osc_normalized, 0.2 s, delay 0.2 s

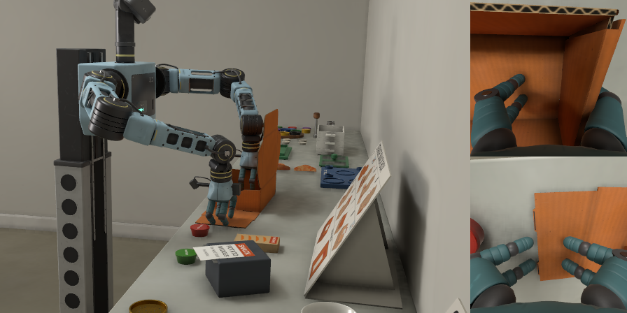R 458 -265 4, 0 14 -99, 1 99 14, 37, tips 19 -27 111, 19 26 111, -19 26 111, -19 -27 111. L 461 87 19, 0 4 -100, 1 100 4, 71, tips 19 44 131, 19 -43 131, -19 -43 131, -19 44 131. Base. Camera 856 -1765 502, -23 95 -19, 97 24 2

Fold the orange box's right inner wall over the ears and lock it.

[-0.001, 0.054, 0.007, 0.012, 0.005, 0.000, 0.34, 0.000, 0.000, 0.000, 0.000, 0.000, 0.000, 0.000, 0.000, 0.000, 0.000, 0.000, 0.000, 0.000, 0.000, 0.000, 0.000, 0.000, 0.000, -0.37, 0.000, 0.000, 0.000, 0.000, 0.000, 0.000, 0.000, 0.000, 0.000, 0.000, 0.000, 0.000, 0.000, 0.000, 0.000]
